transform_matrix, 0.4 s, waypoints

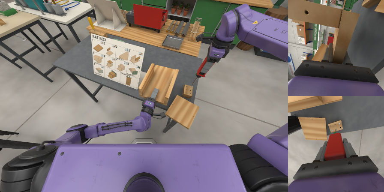R 511 -332 262, -3 -4 -100, 92 -39 -1, 46. L 432 -75 134, 92 -40 1, -2 -7 -100, 22. Base. Head 0 60. Camera 118 -1 637, 50 0 -87, 0 -100 0
right matrix: 0.394 0.919 -0.027 0.511 0.918 -0.395 -0.038 -0.332 -0.046 -0.010 -0.999 0.262; gripper: 0.046
left matrix: -0.399 -0.022 0.916 0.432 -0.914 -0.069 -0.400 -0.075 0.072 -0.997 0.007 0.134; gripper: 0.022
base: 0.000 0.000 0.000
head: -0.001 1.052

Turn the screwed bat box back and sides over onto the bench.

right matrix: 0.394 0.919 -0.026 0.510 0.918 -0.395 -0.036 -0.331 -0.044 -0.010 -0.999 0.264; gripper: 0.036
left matrix: -0.397 0.013 0.918 0.413 -0.918 -0.013 -0.397 -0.060 0.007 -1.000 0.017 0.069; gripper: 0.000
